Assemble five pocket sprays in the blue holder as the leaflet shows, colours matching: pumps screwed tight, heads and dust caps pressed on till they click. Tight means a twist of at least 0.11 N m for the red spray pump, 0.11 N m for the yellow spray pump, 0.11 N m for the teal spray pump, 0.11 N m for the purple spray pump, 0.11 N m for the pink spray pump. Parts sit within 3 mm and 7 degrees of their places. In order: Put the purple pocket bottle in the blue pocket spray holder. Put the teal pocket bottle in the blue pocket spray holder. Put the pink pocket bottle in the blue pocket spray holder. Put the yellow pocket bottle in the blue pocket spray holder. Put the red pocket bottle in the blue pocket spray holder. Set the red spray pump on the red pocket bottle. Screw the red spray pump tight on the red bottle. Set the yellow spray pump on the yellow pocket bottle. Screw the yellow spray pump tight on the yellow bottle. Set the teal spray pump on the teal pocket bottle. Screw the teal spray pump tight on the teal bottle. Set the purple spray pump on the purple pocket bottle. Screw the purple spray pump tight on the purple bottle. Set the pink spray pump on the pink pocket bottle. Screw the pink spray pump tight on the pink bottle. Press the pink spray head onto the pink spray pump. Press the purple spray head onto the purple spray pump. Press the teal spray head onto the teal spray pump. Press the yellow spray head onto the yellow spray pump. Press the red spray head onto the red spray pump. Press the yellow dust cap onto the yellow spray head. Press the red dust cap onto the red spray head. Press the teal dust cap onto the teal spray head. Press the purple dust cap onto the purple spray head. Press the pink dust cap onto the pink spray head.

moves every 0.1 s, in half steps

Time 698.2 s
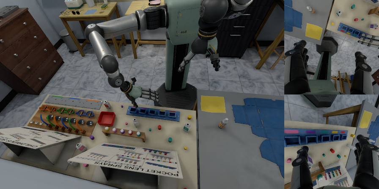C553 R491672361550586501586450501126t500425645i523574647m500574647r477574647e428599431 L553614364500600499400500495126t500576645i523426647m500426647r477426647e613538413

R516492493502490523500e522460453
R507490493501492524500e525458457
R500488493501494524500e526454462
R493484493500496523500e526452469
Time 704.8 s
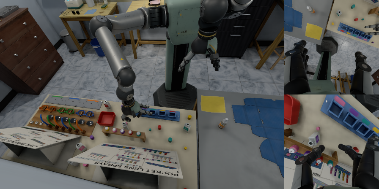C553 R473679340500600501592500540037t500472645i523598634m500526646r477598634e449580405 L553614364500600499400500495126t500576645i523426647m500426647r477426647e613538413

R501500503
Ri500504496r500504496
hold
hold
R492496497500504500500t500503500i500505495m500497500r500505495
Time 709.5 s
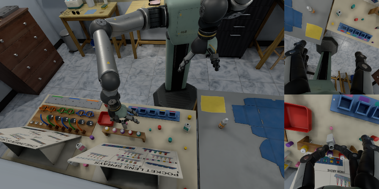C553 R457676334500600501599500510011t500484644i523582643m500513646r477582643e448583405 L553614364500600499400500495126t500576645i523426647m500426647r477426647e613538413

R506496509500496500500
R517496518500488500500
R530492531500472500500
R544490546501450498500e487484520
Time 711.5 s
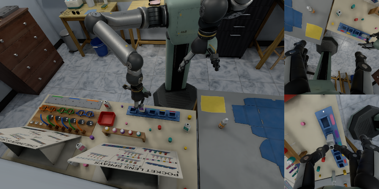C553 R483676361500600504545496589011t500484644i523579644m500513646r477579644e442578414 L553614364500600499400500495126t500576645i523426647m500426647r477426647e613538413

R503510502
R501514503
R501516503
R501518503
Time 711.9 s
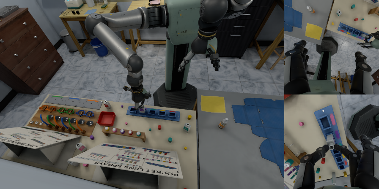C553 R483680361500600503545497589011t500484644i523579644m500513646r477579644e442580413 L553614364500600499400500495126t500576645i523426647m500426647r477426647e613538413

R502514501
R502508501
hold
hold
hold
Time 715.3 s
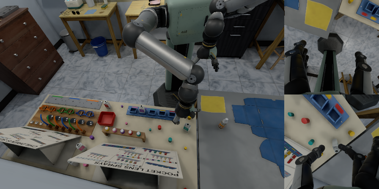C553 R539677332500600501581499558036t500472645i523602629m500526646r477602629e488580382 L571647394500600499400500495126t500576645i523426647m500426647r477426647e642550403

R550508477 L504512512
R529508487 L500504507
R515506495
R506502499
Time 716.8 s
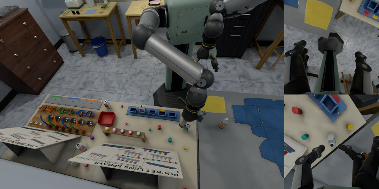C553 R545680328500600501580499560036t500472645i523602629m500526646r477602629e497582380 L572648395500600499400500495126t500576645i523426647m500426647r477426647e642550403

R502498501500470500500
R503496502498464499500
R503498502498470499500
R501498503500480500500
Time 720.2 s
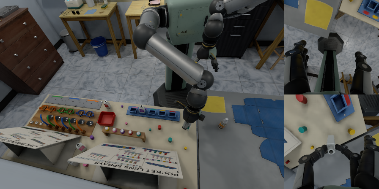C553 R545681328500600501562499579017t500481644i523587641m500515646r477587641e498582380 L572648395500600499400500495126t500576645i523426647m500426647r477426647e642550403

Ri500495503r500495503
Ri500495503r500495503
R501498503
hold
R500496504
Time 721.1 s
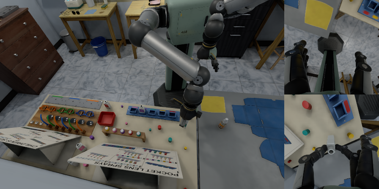C553 R540678332499600501558500582017t500481644i523581644m500515646r477581644e492578382 L572648395500600499400500495126t500576645i523426647m500426647r477426647e642550403

R416484556500474500500
R412490558500472500500
R413494556500470500500
R413498556502470501500
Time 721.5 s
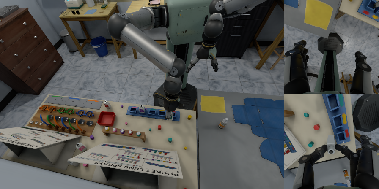C553 R521676343500600500540500592017t500481644i523581644m500515646r477581644e472573391 L571648395500600499400500495126t500576645i523426647m500426647r477426647e642550403

R414502559502472501500e414512548
R417504557502476501500e417520550
R428508547500484500500e434516546
R446510537500490500500
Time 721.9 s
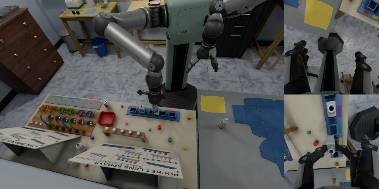C553 R503677355500600500523500597017t500481644i523581644m500515646r477581644e454576402 L571648395500600499400500495126t500576645i523426647m500426647r477426647e642550403

R468510525
R481510516
hold
hold
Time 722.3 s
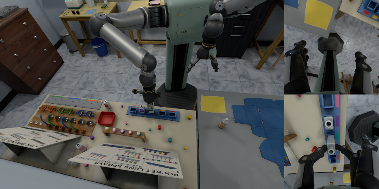C553 R498679358500600501521499598017t500481644i523581644m500515646r477581644e449578406 L572648395500600499400500495126t500576645i523426647m500426647r477426647e642550403

R502498501
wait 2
R503500502
R503502502
R503504502
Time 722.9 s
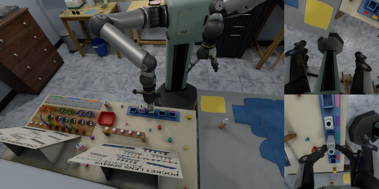C553 R498680358500600501521499598017t500481644i523581644m500515646r477581644e449578405 L571648395500600499400500495126t500576645i523426647m500426647r477426647e642550403

R503508502
R502512501
R501516503
R501516503
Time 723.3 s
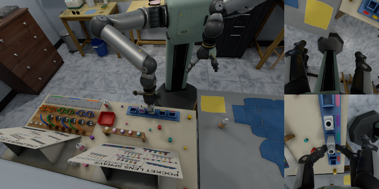C553 R498683358500600501521499598017t500481644i523581644m500515646r477581644e450579404 L571648395500600499400500495126t500576645i523426647m500426647r477426647e642550403

R501516503
R502512501e500520493
R502508501e499522494
Re499512497
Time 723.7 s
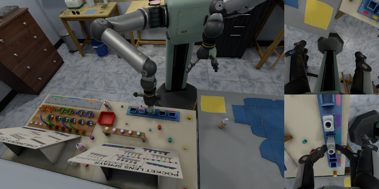C553 R498686358500600501521499598017t500481644i523581644m500515646r477581644e449583404 L571648395500600499400500495126t500576645i523426647m500426647r477426647e642550403

hold
hold
hold
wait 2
R503498502
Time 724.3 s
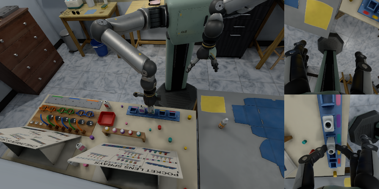C553 R498686358500600501521499598017t500481644i523581644m500515646r477581644e449583404 L571648395500600499400500495126t500576645i523426647m500426647r477426647e642550403

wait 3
Rt500506498m500491497
Rt500500499m500499500
Rt500499500m500501500
hold
Rt500499500m500501500
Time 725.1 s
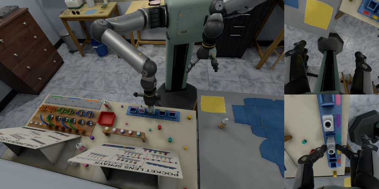C553 R498686358500600501521499598021t500479644i523581644m500517646r477581644e449583404 L571648395500600499400500495126t500576645i523426647m500426647r477426647e642550403

Rt500499500
Rt500495500i500501499m500505500r500501499
Rt500493500i500511493m500508500r500511493
Rt500494500i500513492m500507500r500513492
Rt500498500i500513491r500513491
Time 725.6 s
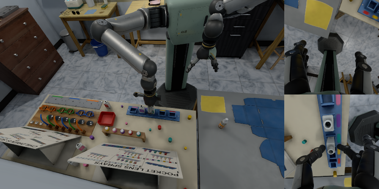C553 R498686358500600501521499598032t500473645i523589640m500523647r477589640e449583404 L571648395500600499400500495126t500576645i523426647m500426647r477426647e642550403

Ri500512491r500512491
Ri500510493r500510493
hold
hold
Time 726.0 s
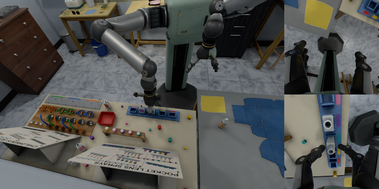C553 R498686358500600501521499598034t500473645i523602630m500525647r477602630e449583404 L571648395500600499400500495126t500576645i523426647m500426647r477426647e642550403

R507486500i500501499r500501499
R514470497
R531450491
R544440490
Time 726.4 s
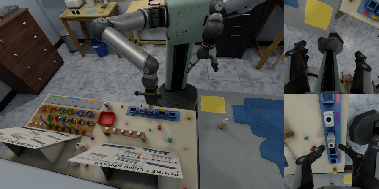C553 R501680357500600500521500598034t500473645i523601631m500525647r477601631e451580403 L571648395500600499400500495126t500576645i523426647m500426647r477426647e642550403

R540448508
R524464529
R509480534
R499492525
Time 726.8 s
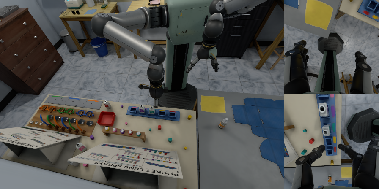C553 R507672360500600500521500598034t500473645i523601631m500525647r477601631e452577403 L572648395500600499400500495126t500576645i523426647m500426647r477426647e642550403

R499498513
hold
hold
hold
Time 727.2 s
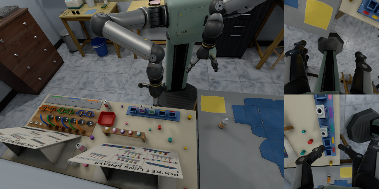C553 R506672362500600501521499598034t500473645i523601631m500525647r477601631e451577404 L571648395500600499400500495126t500576645i523426647m500426647r477426647e642550403

hold
B501494501
B503484502
B506472503
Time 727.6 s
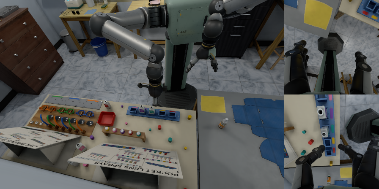C553 R505672361500600500521500598034t500473645i523601631m500525647r477601631e448577403 L570648394500600499400500495126t500576645i523426647m500426647r477426647e639550403

B508462504
B509453505
B510447506
B512441506
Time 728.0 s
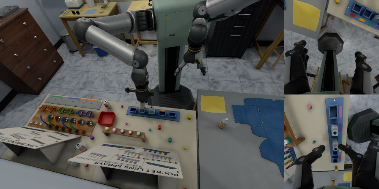C553 R487672355500600501519499598034t500473645i523601631m500525647r477601631e430577396 L551648389500600499400500493126t500576645i523426647m500426647r477426647e621550399

B512439507
B512438507
B512440507
B512444506
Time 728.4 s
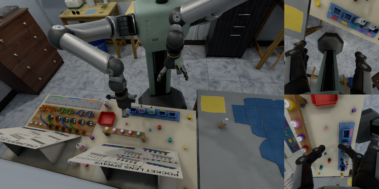C553 R463673346500600501517499599034t500473645i523601631m500525647r477601631e406577387 L526648382500600499400500491126t500576645i523426647m500426647r477426647e597550393

B510449505
B508457505
B506467504
L507498504499500502500 B505477502
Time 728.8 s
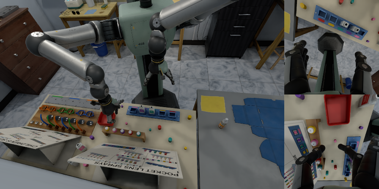C553 R446673340500600501516499599034t500473645i523601631m500525647r477601631e389577379 L509648376500600499401500490126t500576645i523426647m500426647r477426647e580550389

B503488501
hold
hold
hold
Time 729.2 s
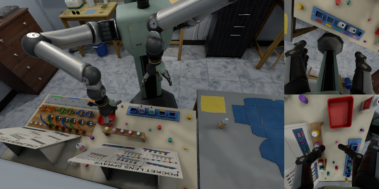C553 R444672339500600501515499599034t500473645i523601631m500525647r477601631e386577378 L507648375500600499401500490126t500576645i523426647m500426647r477426647e577550388

hold
hold
hold
hold
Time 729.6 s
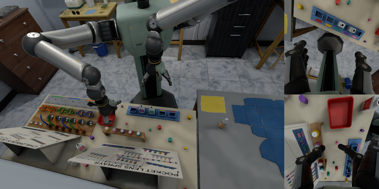C553 R443673339500600501516499599034t500473645i523601631m500525647r477601631e386577378 L506648375500600499401500490126t500576645i523426647m500426647r477426647e577550388

hold
R489496503500510500500t500501500m500498500 L515498498
R468496502500522500500 L531498491
R447494498500542500500t500505499i500500499m500492498r500500499 L556500483
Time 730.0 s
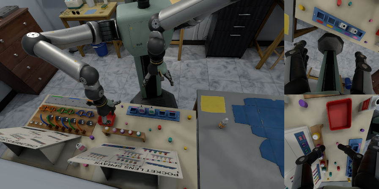C553 R440672339500600501523499597033t500474645i523601631m500524647r477601631e384578380 L510648374500600499401500490126t500576645i523426647m500426647r477426647e579550388

R432490493500564500500t500502500i500501498m500498500r500502498 L579500476
R428486483499578502500t500502500m500496499r500501499 L591500472
R433484479499582502500t500507498i500501499m500490497r500500499e481496523 L591500472
R437486477500586500500t500499500i500504496m500500501r500503497e491486518 L580500474
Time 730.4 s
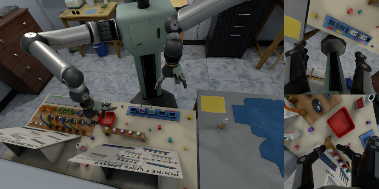C553 R425670335500600500570500571023t500477644i523598633m500518645r477599632e376580387 L528648368499600499401499490126t500576645i523426647m500426647r477426647e595552394

R442486476500586500500t500499501i500504496m500504502e493494512 L561500482
R443488471500588500500i500504496m500507502e495504504 L543498487
R445488471502586501500t500499501r500503498e498506499 L526498493
R445490468501586503500e503504495
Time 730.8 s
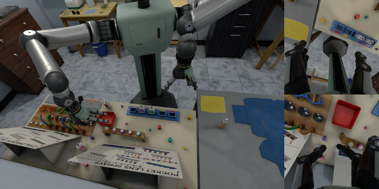C553 R413668329501600501599499514028t500476645i523598634m500521647r477599632e374580389 L537648365499600499401499490126t500576645i523426647m500426647r477426647e602554397

R447492464499586502500r500504496
R449496461499584502500r500503497
R450502455499584502500i500504496r500502498
R456512446499582502500
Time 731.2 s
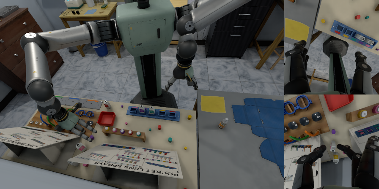C553 R401667319500600501587500451028t500476645i523597634m500522647r477602629e376581386 L537648365500600499401500490126t500576645i523426647m500426647r477426647e602554397

R463524446500572500500
R478536448500554500500e536516457
R495540459499532502500i500504497e533518462
R506532475499514502500e526512474 L503498502
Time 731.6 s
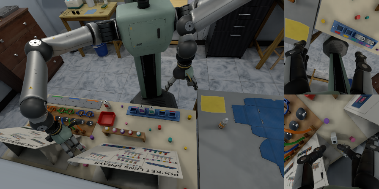C553 R396675308500600501560501420028t500476645i523597634m500522647r477602629e383585378 L537648364500600499401500490126t500576645i523426647m500426647r477426647e602554397

R507520488497504501500e515510483
R505508496i500504496
hold
Ri500504497 L501500503
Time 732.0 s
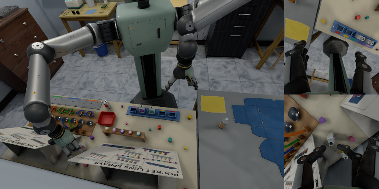C553 R396678306500600500558500419028t500476645i523599632m500522647r477602629e384586377 L538648364500600499401500490126t500576645i523426647m500426647r477426647e602554398

Ri500502498
Ri500503497
hold
R502496504
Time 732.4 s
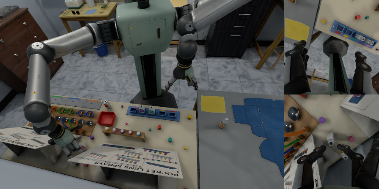C553 R396678306500600500558500419028t500476645i523602630m500522647r477602629e384586377 L538648364500600499401500490126t500576645i523426647m500426647r477426647e602554397

hold
R501496503
hold
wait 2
R503508502
